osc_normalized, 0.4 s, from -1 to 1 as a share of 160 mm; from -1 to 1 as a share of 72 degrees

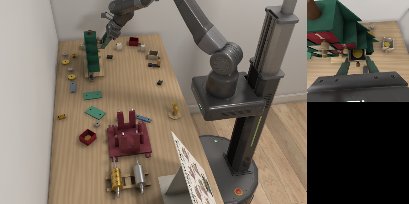R 595 -449 123, 59 0 -81, 2 -100 1, 49. Base. Camera 627 1134 1097, -15 -73 -67, -98 19 2

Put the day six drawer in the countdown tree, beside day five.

[0.072, 0.007, 0.002, 0.003, 0.016, -0.011, 0.16, 0.000, 0.000, 0.000]
